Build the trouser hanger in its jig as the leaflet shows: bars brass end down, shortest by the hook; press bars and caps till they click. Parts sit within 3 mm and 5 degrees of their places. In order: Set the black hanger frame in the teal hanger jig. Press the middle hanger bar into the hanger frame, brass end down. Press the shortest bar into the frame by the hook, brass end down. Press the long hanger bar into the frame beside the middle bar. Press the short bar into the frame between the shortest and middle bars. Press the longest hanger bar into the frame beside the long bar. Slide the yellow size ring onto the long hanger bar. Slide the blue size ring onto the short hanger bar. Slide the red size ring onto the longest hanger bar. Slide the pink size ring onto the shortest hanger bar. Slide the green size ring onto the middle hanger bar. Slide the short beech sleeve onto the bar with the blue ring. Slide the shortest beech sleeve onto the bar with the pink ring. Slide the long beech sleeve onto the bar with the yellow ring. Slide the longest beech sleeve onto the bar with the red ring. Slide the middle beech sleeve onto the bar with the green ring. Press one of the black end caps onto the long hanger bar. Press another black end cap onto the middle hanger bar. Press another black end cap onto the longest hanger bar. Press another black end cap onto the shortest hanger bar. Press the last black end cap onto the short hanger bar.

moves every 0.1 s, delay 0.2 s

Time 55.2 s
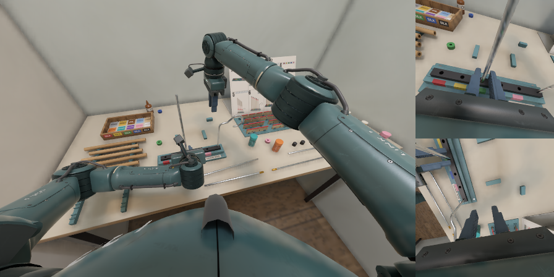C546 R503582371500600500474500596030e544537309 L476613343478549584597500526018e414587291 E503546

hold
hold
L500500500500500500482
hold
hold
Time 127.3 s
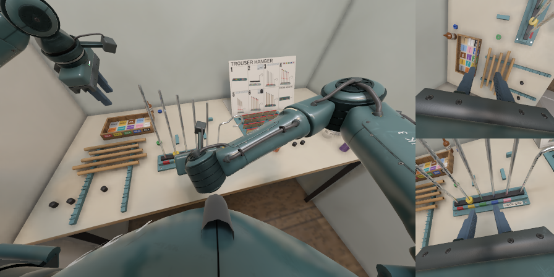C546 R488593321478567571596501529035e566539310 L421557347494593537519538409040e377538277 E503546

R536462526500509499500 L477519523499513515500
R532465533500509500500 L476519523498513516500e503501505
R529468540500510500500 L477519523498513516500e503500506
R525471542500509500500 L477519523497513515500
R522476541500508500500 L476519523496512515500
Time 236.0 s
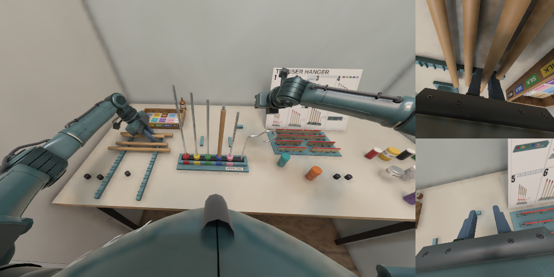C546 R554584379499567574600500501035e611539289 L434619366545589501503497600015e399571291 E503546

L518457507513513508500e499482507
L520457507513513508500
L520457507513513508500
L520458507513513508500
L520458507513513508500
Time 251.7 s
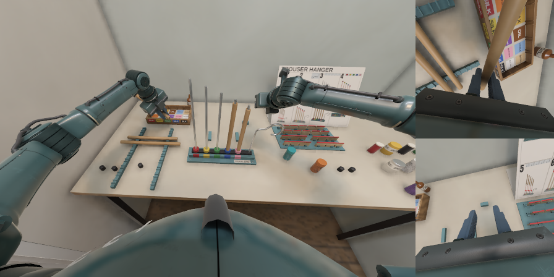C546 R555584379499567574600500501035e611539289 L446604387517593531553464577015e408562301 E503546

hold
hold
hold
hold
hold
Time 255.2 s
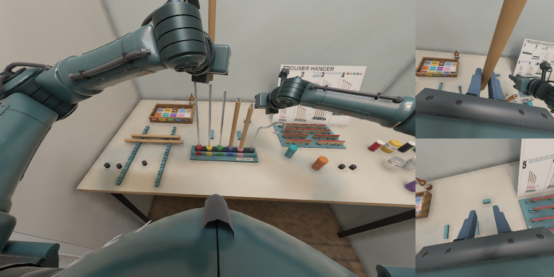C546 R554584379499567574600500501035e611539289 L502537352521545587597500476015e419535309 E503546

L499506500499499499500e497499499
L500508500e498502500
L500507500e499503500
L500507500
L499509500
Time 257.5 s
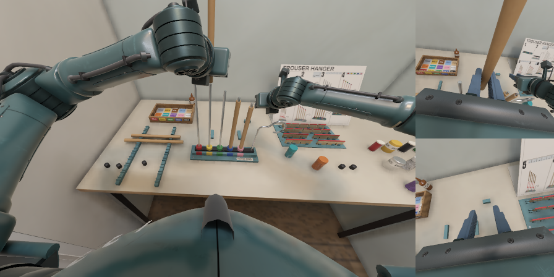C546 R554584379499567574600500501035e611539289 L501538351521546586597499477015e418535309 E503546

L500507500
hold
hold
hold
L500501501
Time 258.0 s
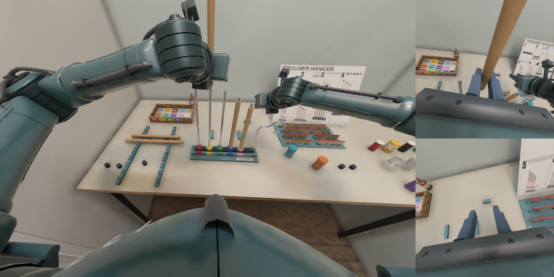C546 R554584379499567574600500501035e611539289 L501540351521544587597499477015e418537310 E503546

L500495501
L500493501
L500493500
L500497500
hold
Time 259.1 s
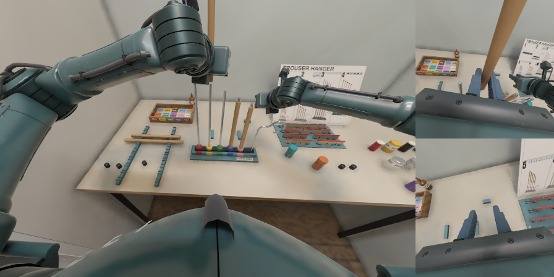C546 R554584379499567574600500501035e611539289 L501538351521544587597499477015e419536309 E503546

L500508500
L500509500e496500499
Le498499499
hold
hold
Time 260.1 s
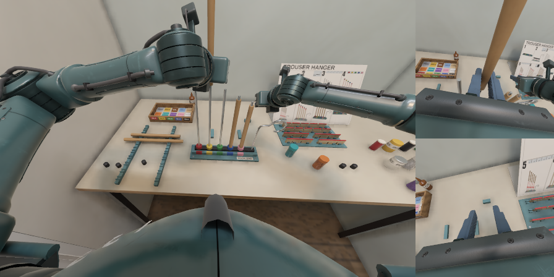C546 R554583379499567574600500501035e611538289 L501541352521540589597499477015e417537309 E503546

L500550500e495527497
L500552500e495527496
L500553500e496528495
L500553499e497526495
L500552500
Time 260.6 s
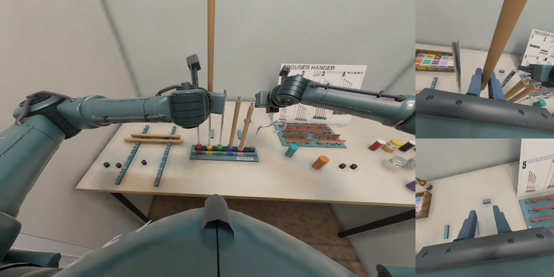C546 R554583379499567574600500501035e611539289 L501562352521540589597499477015e415549308 E503546

L500553500
L500553500
L500553499e500525492
L500551499e501522492
L500540499e502518493
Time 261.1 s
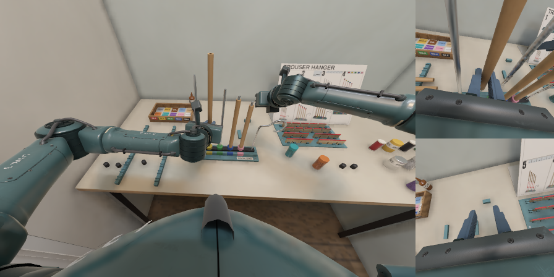C546 R554583379499567574600500501035e611538289 L502589352521541589597499477015e415563304 E503546

L500529499e501513495
L500517500
L500509500
L500504500
hold
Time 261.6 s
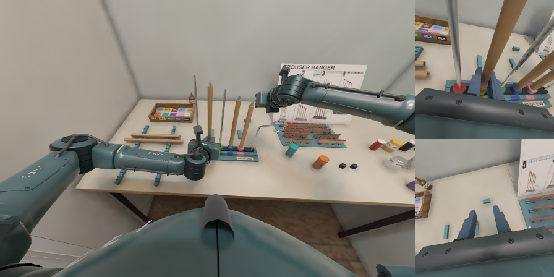C546 R554583379499567574600500501035e611538289 L501608352521541589597499477015e416572301 E503546

hold
L500504500499500500510
hold
hold
L500499500
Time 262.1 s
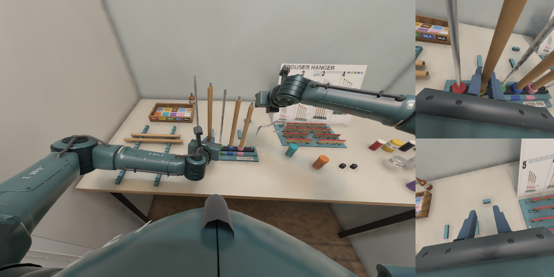C546 R554583379499567574600500501035e611538289 L502609352522541589597499477019e416572301 E503546

hold
hold
L497498491499500500500
L493494475498499499500
L489493468496496497500
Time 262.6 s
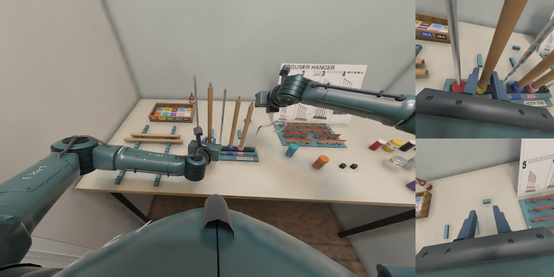C546 R554583379499567574600500501035e611538289 L501609351521541589597499477025e416572301 E503546

L486495474492492494500e493503495
L485496482489489492500
L484497485487488491500
L483497486487488490500
L483497487487488490500
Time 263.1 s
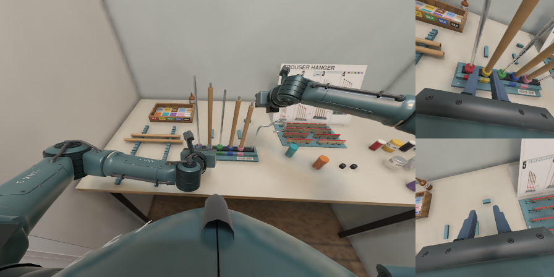C546 R554583379499567574600500501035e611539289 L495606339516550585599487489025e412574299 E503546

L482497488487488491500
L482497488488489491500e489499495
L481497490488489491500
L481497494488488491500
L480497498487488491500
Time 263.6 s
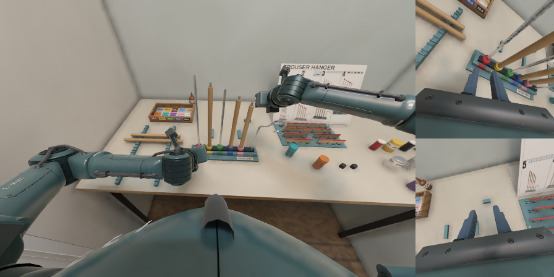C546 R554583379499567574600500501035e611538289 L486604332509566574595471514025e407575295 E503546

L481498502487489490500
L482499506487489490500
L484501510488488491500
L485501512488488491500e489494495
L487501514487488491500
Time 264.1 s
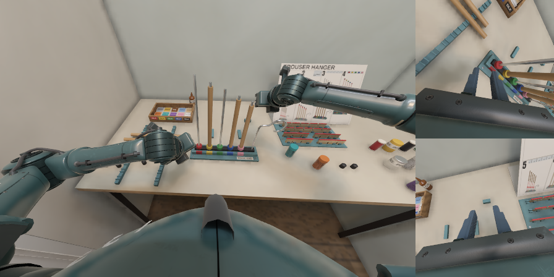C546 R554582379499567574600500501035e611538289 L477603332508580559583461541025e400574291 E503546

L488501515487489491500
L490502515488489491500
L491502515488489490500
L492502516488488490500
L492502516487488491500
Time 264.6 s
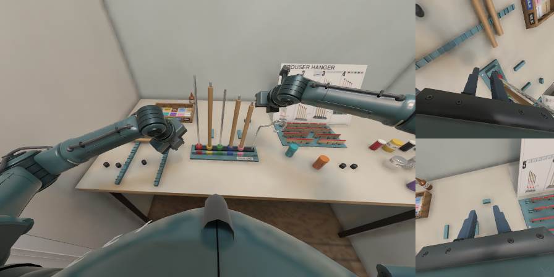C546 R554583379499567574600500501035e611538289 L471604339511589544567461563025e396572289 E503546

L493502516487489491500
L493502517488489491500
L493502517488489491500
L493502517488488491500
L493501517488488490500
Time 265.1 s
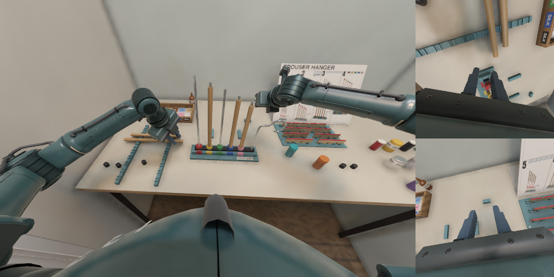C546 R554583379499567574600500501035e611538289 L466605348521595524543469585025e398572290 E503546

L493502517488488490500
L493502517488489491500
L494503516488489491500
L494504516488489491500
L495509514488489491500
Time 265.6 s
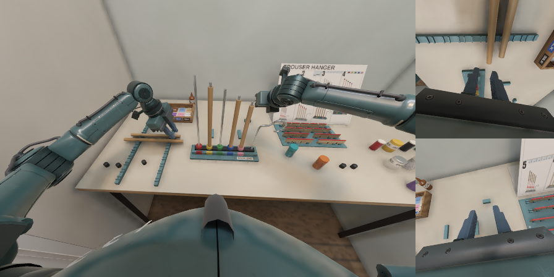C546 R554583379499567574600500501035e611538289 L463605357534594509520484597025e401573292 E503546

L497516510490490492500
L499516505493493495500
L499509502
L500502501
hold
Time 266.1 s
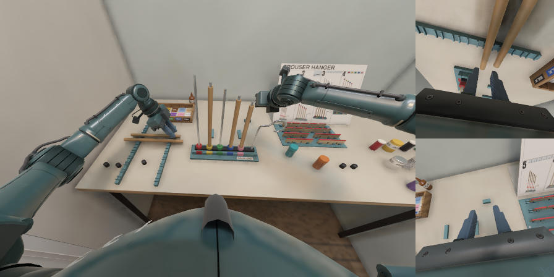C546 R554583379499567574600500501035e611538289 L460611363546589500502499600025e406574295 E503546

L500500500500500500500
L500503499500500500496
L500508496
L500513496
L500513498
L500514500e499502498
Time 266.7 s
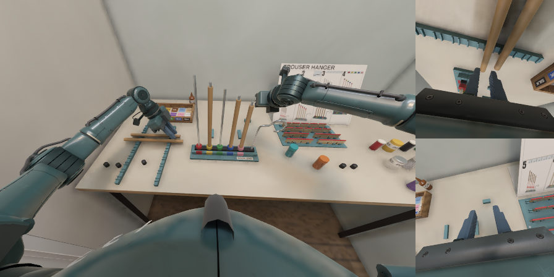C546 R554583379499567574600500501035e611538289 L460614362546589500502499600021e406575294 E503546

L500517500
L499518500
L500518499
L500515500
L500512500
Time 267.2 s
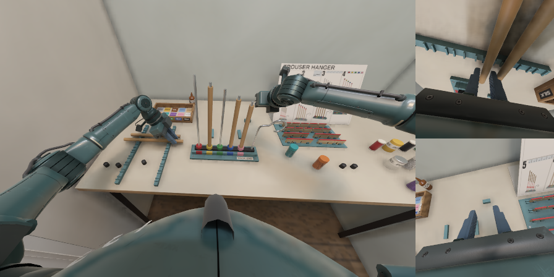C546 R554583379499567574600500501035e611538289 L460622362546589500502499600021e406577293 E503546

L500507500
L500504500
hold
hold
L500502500500500500479
L500501500
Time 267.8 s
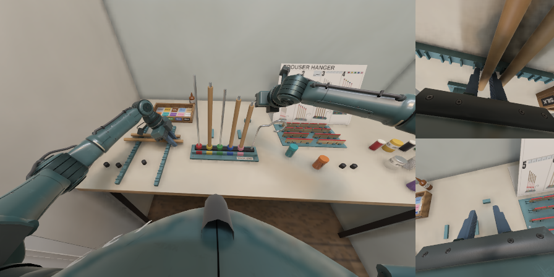C546 R554582379499567574600500501035e611538289 L460625362546589500502499600021e407579293 E503546

hold
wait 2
L500497500
L500482500
L501465501502502501500
L502460500506508502500
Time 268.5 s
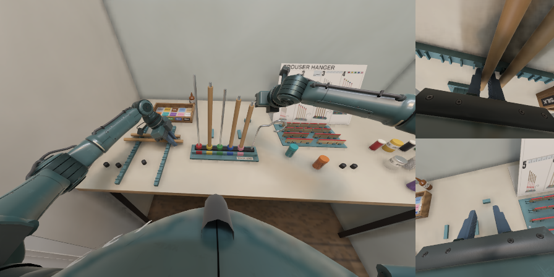C546 R554583379499567574600500501035e611538289 L460625362546589500502499600015e407579292 E503546

L503466499509512504500
L503471498511514504500
L504471499512515504500
L505471498512515505500
L505471499512514505500
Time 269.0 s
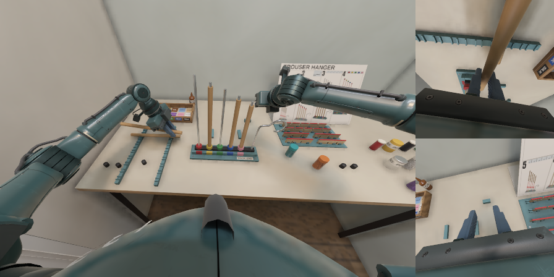C546 R554583379499567574600500501035e611538289 L462608361542591504517488598015e404573294 E503546

L505471499512514505500
L505471499513514506500e496485504
L506471498513514506500
L506470498513514506500
L506470499512513506500
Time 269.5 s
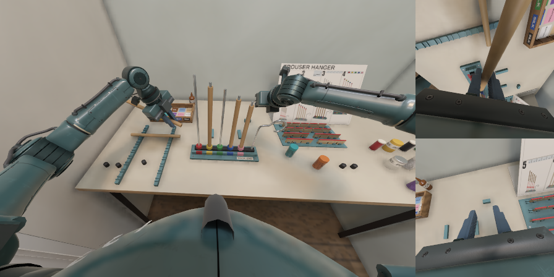C546 R554583379499567574600500501035e611538289 L464593360535592515543470585015e402567296 E503546

L506471499513513507500
L506471499513513507500
L506470499513513507500
L506470499513512507500
L506470499513512507500
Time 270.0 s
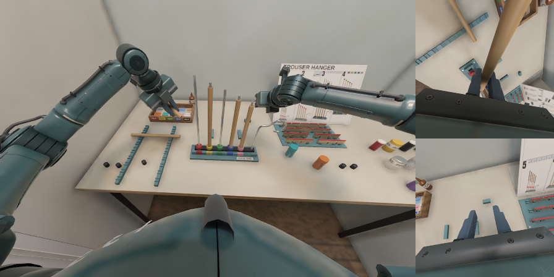C546 R554583379499567574600500501035e611539289 L467578360529591528566460563015e402561298 E503546

L507471498514512507500
L507470499514512508500
L508470499514511508500
L508470498514510508500
L508470498514510508500
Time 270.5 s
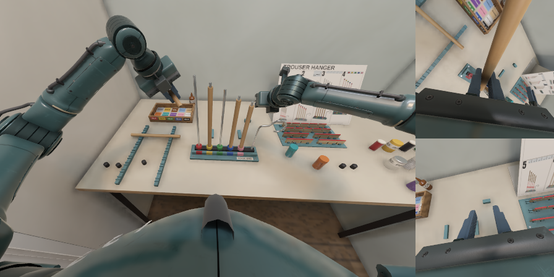C546 R554583379499567574600500501035e611539289 L471563359524586544583458537015e402554300 E503546

L509470498514510509500
L510470498515510509500e502482503
L511471497515510509500
L510471496515509509500
L512472496515509509500
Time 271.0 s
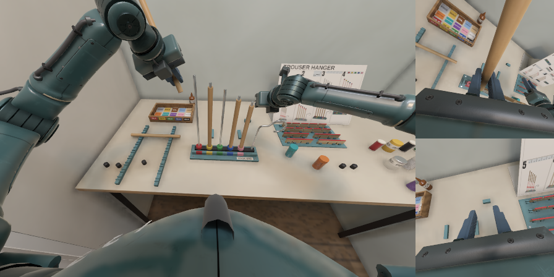C546 R554583379499567574600500501035e611539289 L475547358521576561593466510015e404546303 E503546

L515472495515508509500
L517474494515508509500
L519476493516507509500
L519479492515507508500
L516487493513505507500
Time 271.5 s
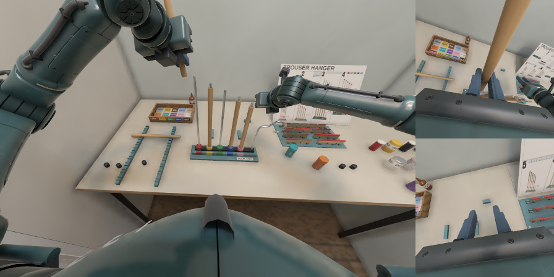C546 R554583379499567574600500501035e611539289 L482533356520561577598483488015e407538305 E503546

L512497495509504505500
L508502497506503504500
L505503498504502503500
L503501499
L501501499501500500500
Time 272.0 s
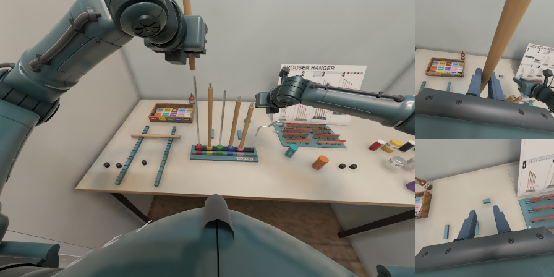C546 R554583379499567574600500501035e611539289 L490528353521547586597498478015e411535306 E503546

L500500500501500500500
hold
hold
L500503500
L500506500
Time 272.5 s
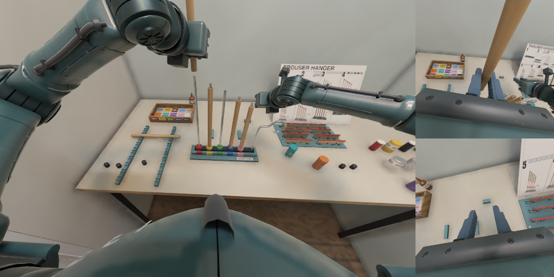C546 R554583379499567574600500501035e611539289 L490528352521545587597500477015e411536306 E503546

L500508500
L500507500
L500508500
L500508500
L500506500
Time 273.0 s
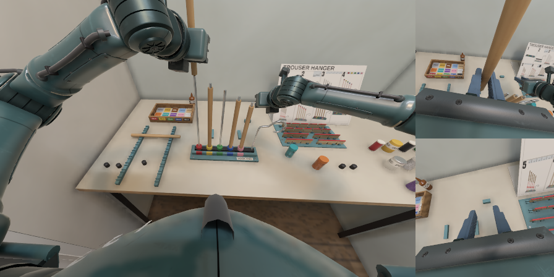C546 R554583379499567574600500501035e611539289 L490531352521545587597500477015e411537306 E503546

hold
hold
hold
L500514500
L500530500e494515497
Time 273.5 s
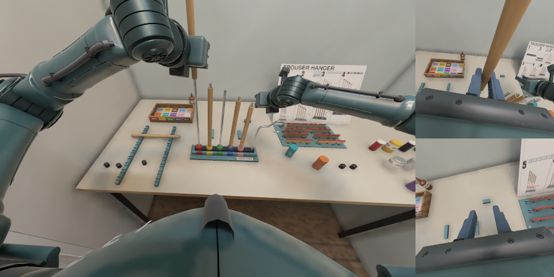C546 R554583379499567574600500501035e611539289 L490534352521545587597500477015e410539306 E503546

L500546500e491522495
L499553500
L500556500
L500558499
L500558500e493530490
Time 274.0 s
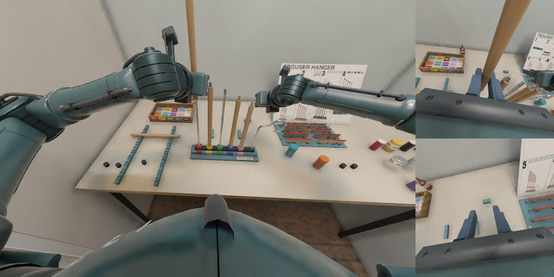C546 R554583379499567574600500501035e611538289 L490552352521545587597499477015e407547304 E503546

L500557500e495527490
L500558500e496528489
L500558499e497529488
L500557500e499527488
L500555500e500524489
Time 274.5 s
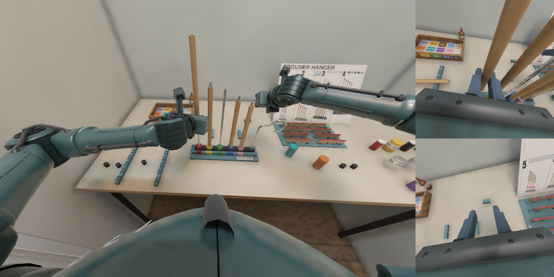C546 R554583379499567574600500501035e611539289 L490583352521545587597499477015e404563299 E503546

L500544499
L500529499
L500516500
L500509500
hold
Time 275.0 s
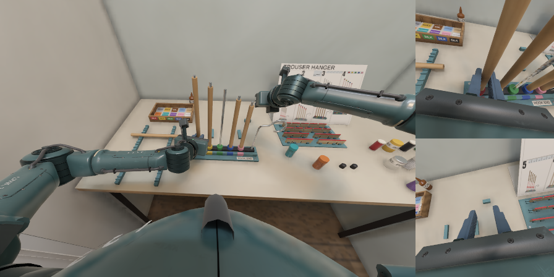C546 R554583379499567574600500501035e611538289 L490604352521546586597499477015e405574294 E503546

hold
hold
L500502500499500500510
hold
hold
hold
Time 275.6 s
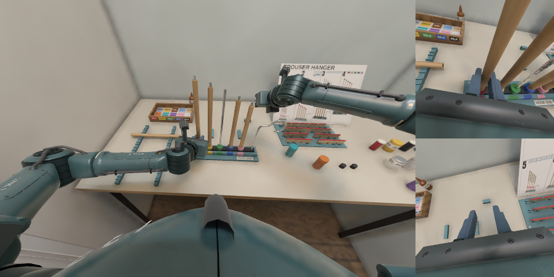C546 R554583379499567574600500501035e611538289 L490606352521545587597499477015e405575294 E503546

hold
hold
L497498491
L492495475499499500500
L487494467495495500500e493501495
L484495474491490499500e499498500
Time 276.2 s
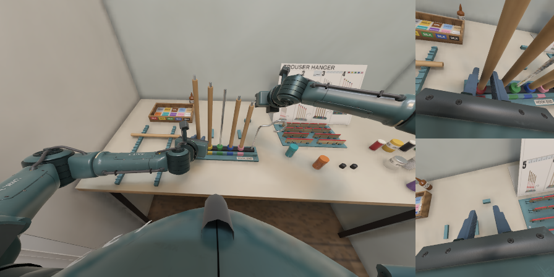C546 R554583379499567574600500501035e611538289 L490606351521546586597499477025e404575293 E503546

L482496483488486498500
L480497487487485498500
L478498488487484498500
L478498489487484497500
L478497490488485496500
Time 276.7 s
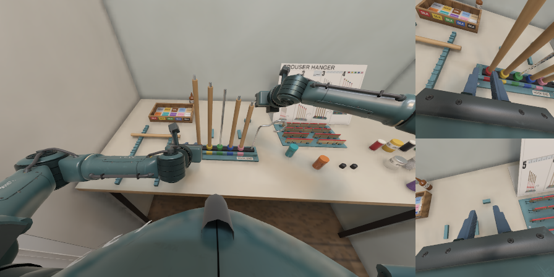C546 R554583379499567574600500501035e611538289 L482603339508559581600494494025e403575292 E503546

L477497492488485495500
L477498496488485495500
L478499501488485495500e494496498
L479500505489485494500e494495498
L480500508489484494500e495496499
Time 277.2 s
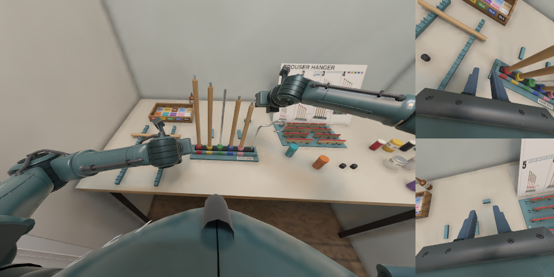C546 R554583379499567574600500501035e611538289 L470602334493575566597488523025e401575290 E503546

L482501511489485493500
L485501513489485492500
L486502515489485492500
L488503516490485492500
L489503516490486491500
